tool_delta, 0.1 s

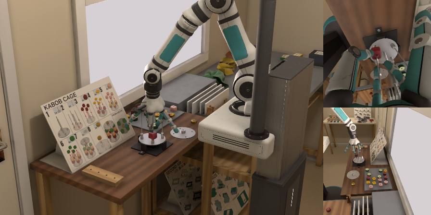R -38 933 1908, -1 99 12, 17 -12 98, 37, tips 0 -27 147, 107 -35 134, 16 21 147, -16 21 147, -108 -36 133. Base. Camera 1918, 0 41 91, 100 0 0

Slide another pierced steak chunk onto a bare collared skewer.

R501506458500500500501t500499500i504498496m500500500r500500500l497499497
